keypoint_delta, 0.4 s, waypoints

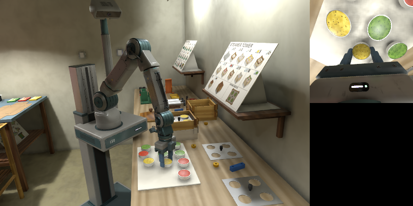R 22 583 917, 0 100 0, 64 0 77, 55. Base. Camera 615, -2 29 96, 100 6 0

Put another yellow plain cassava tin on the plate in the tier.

R506457509506499507493499492 B500500500
